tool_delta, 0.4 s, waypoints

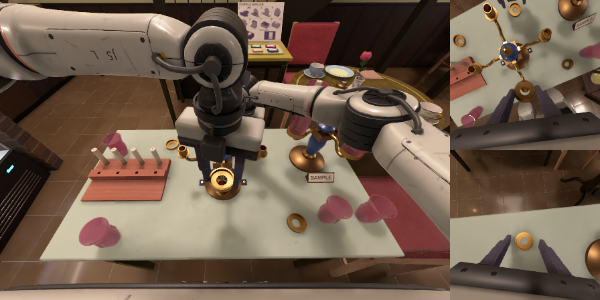R 81 498 504, 6 97 25, 97 0 -24, 76. L -8 321 186, 0 100 0, 96 0 -27, 57. Base. Head 0 50. Camera 552, 0 77 64, 100 0 0

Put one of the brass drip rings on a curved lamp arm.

R500500500500500500500 L500500507500501499495 B500500500
